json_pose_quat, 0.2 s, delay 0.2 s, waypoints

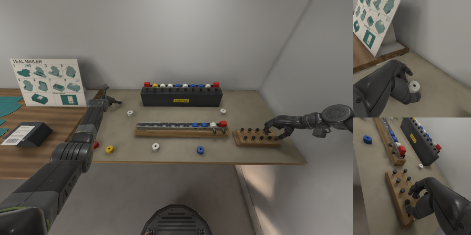R 445 -468 82, -3 4 -100, 77 63 0, 27, tips 15 26 124, 23 68 125, 6 68 125, -10 40 66, -21 39 59. L 756 406 42, 64 -38 -67, -51 -86 0, 35, tips 15 -12 125, 14 -81 125, 7 -43 74, -10 -40 66, -21 -39 59. Base. Head 0 45. Camera 92 -1 586, 68 0 -73, 0 -100 0
{"right": {"position": [0.445, -0.468, 0.082], "rotation": [0.024, -0.427, -0.904, -0.012], "gripper": 0.027, "thumb": [0.015, 0.026, 0.124], "index": [0.023, 0.068, 0.125], "middle": [0.006, 0.068, 0.125], "ring": [-0.010, 0.040, 0.066], "little": [-0.021, 0.039, 0.059]}, "left": {"position": [0.756, 0.406, 0.042], "rotation": [0.106, 0.881, -0.242, 0.393], "gripper": 0.035, "thumb": [0.015, -0.012, 0.125], "index": [0.014, -0.081, 0.125], "middle": [0.007, -0.043, 0.074], "ring": [-0.010, -0.040, 0.066], "little": [-0.021, -0.039, 0.059]}, "base": [0.000, 0.000, 0.000], "head": [-0.001, 0.783]}

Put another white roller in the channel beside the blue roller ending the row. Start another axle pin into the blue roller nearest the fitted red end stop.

{"right": {"position": [0.445, -0.469, 0.065], "rotation": [0.024, -0.427, -0.904, -0.011], "gripper": 0.017, "thumb": [0.015, 0.030, 0.124], "index": [0.023, 0.060, 0.125], "middle": [0.006, 0.062, 0.125], "little": [-0.021, 0.039, 0.060]}, "left": {"position": [0.755, 0.405, 0.022], "rotation": [0.104, 0.881, -0.243, 0.392], "gripper": 0.026, "thumb": [0.015, -0.018, 0.125], "index": [0.014, -0.073, 0.126], "middle": [0.007, -0.044, 0.073], "ring": [-0.010, -0.040, 0.065]}, "base": [0.000, 0.001, 0.000], "head": [-0.004, 0.778]}
